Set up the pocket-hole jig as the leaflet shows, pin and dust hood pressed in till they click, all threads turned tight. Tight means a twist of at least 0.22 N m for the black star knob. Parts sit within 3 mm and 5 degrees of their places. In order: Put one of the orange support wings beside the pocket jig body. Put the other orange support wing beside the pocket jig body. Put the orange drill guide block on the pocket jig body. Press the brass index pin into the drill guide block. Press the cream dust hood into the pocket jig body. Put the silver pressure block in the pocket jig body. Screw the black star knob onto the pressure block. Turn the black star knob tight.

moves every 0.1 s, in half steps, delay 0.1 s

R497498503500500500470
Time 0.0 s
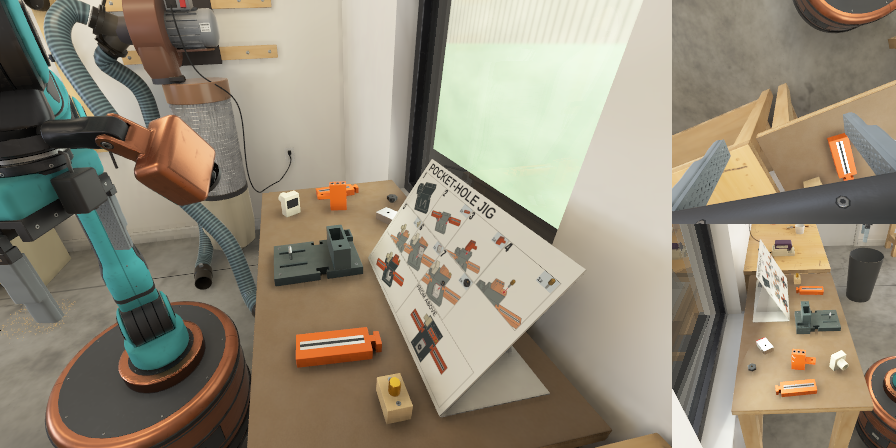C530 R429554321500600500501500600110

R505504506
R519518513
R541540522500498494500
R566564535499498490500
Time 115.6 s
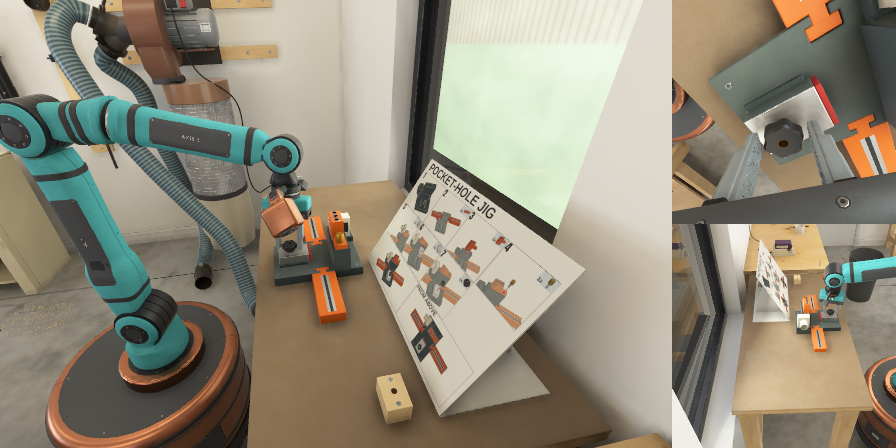C530 R466611417500598482600501507045

R500498500500358497500
R498498501500360497500
R498498501500364497500
R498498501500366497500
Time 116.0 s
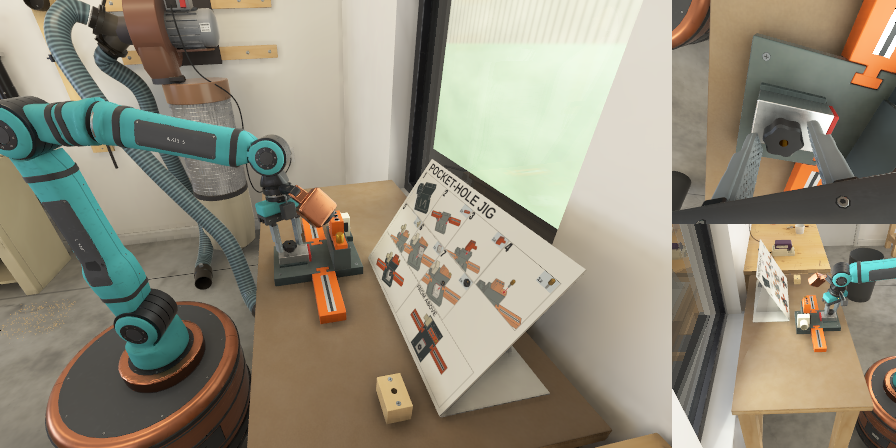C530 R467611417513598488567501574045

R497498500502368499500
R498498501502368499500
R500498500502368499500
R500496500502368499500
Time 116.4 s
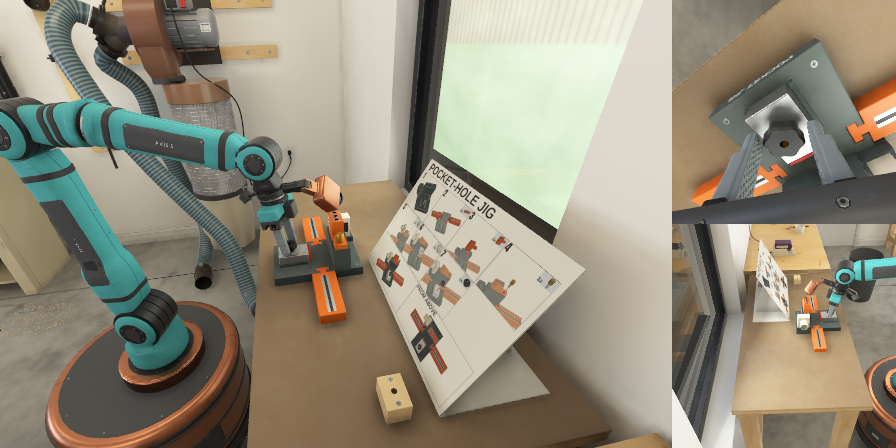C530 R467611417517598497512500599045

R498496501502368499500
R498498501500366500500
R496498501500364500500
R497498500500358500500
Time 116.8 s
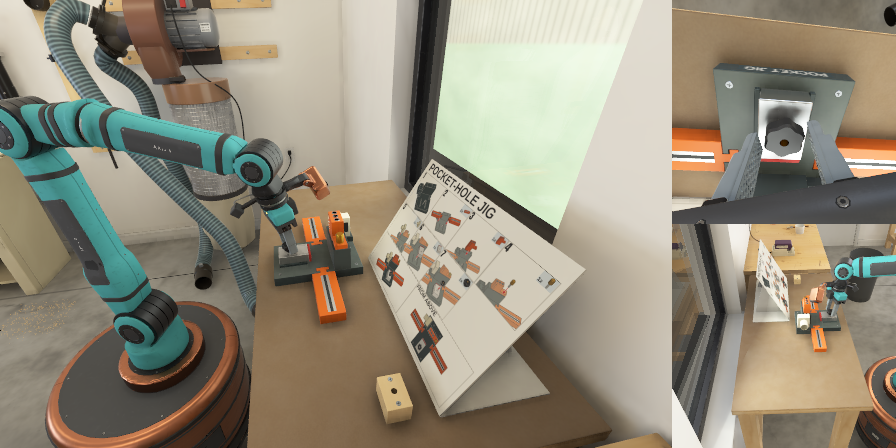C530 R467611417515598510445500584045

R497498500500354500500
R497498500501350502500
R497498500501350502500
R497498500501348502500
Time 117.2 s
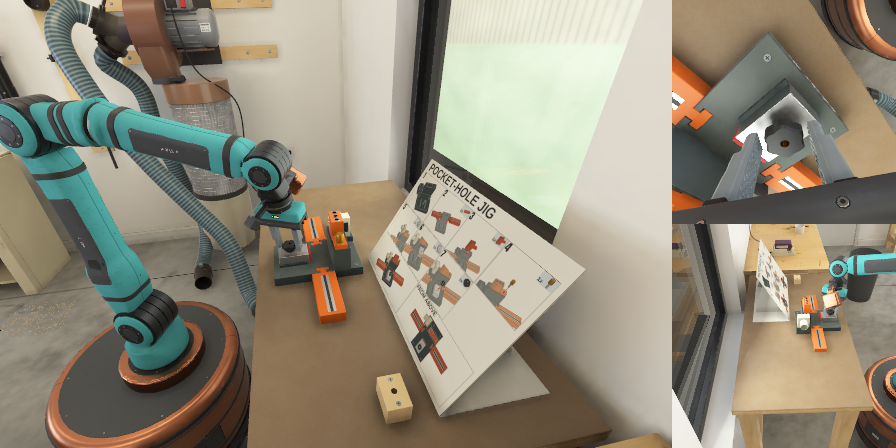C530 R466611417503598517401501513045

R498498501500358503500
R497498500498398501500
R498498501498442501500
hold
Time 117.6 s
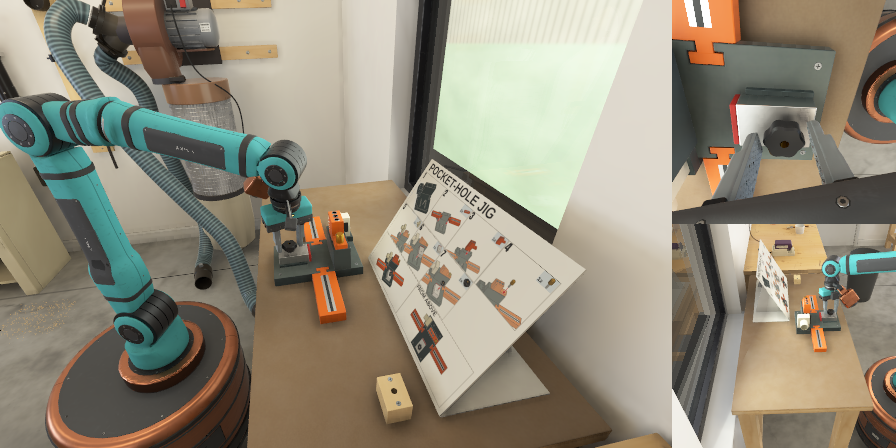C530 R466611417491598515416501446045

hold
hold
hold
R497498500500500500460
